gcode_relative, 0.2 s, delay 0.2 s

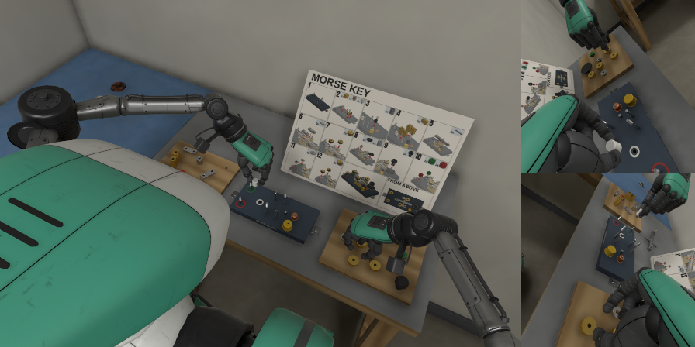R 430 -240 77, 0 0 -100, 23 97 0, 10, tips 16 29 124, 15 65 125, 6 43 74, -10 40 66, -21 39 59. L 485 54 112, 0 0 -100, -5 100 0, 2, tips 15 -35 124, 16 -59 125, 7 -45 63, -10 -43 56, -22 -42 50. Base. Camera -45 -220 849, 58 28 -77, 44 -90 1

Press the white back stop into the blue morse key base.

T1 G91 G1 X0.0 Y0.0 Z0.0 A0.0 B0.0 C0.0 S10.6
T2 G91 G1 X1.9 Y-1.8 Z1.8 A0.1 B-0.2 C-0.6 S0.0
